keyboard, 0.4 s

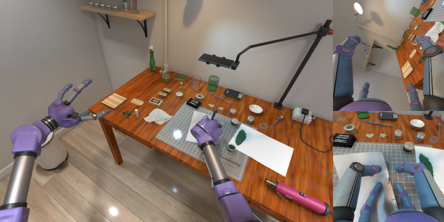R 274 744 650, 44 64 63, 37 51 -78, 64, tips 0 -40 179, 40 0 179, 0 44 179, -39 -1 179. L -371 490 617, 43 7 90, 83 37 -42, 195, tips 0 110 179, 110 0 179, 0 -110 179, -110 0 179. Camera 785, 0 68 74, 100 0 0

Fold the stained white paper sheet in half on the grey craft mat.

R> d4 r1 w1 middle 0 -4 0
